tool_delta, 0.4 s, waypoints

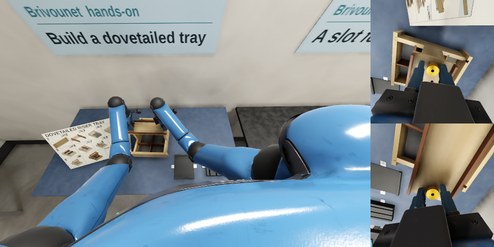R -144 713 429, 0 100 -1, -50 1 87, 34. L -361 711 434, -1 100 0, -8 0 100, 34. Base. Camera 921, 0 84 54, 100 0 0

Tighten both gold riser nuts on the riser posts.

R500500500500500428466 L500500501501500429466 B500500501
